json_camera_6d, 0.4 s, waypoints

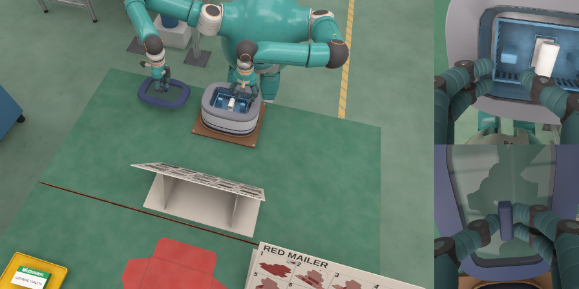R -236 -249 1334, 0 51 86, 30 -82 49, 9, tips 0 -14 145, 12 12 147, -12 12 147. L 107 -190 1221, 5 53 85, -97 -17 16, 25, tips 0 22 145, 12 -21 146, -12 -21 146. Base. Camera 1100, 0 -52 -86
{"right": {"position": [-0.236, -0.249, 1.334], "rotation": [-0.953, -0.262, 0.153, 0.304, -0.816, 0.491], "gripper": 0.009, "thumb": [0.000, -0.014, 0.145], "index": [0.012, 0.012, 0.147], "middle": [-0.012, 0.012, 0.147]}, "left": {"position": [0.107, -0.190, 1.221], "rotation": [-0.233, 0.830, -0.507, -0.971, -0.175, 0.161], "gripper": 0.025, "thumb": [0.000, 0.022, 0.145], "index": [0.012, -0.021, 0.146], "middle": [-0.012, -0.021, 0.146]}, "base": [0.000, 0.000, 0.000]}

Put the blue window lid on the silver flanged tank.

{"right": {"position": [-0.170, -0.270, 1.255], "rotation": [-0.953, -0.261, 0.152, 0.302, -0.818, 0.490], "gripper": 0.000, "thumb": [0.000, 0.002, 0.138], "index": [0.012, -0.001, 0.142], "middle": [-0.012, 0.000, 0.142]}, "left": {"position": [0.226, -0.187, 1.207], "rotation": [-0.048, 0.854, -0.518, -0.999, -0.032, 0.040], "gripper": 0.026, "thumb": [0.000, 0.021, 0.145], "index": [0.012, -0.020, 0.146], "middle": [-0.012, -0.020, 0.146]}, "base": [0.000, 0.000, 0.000]}
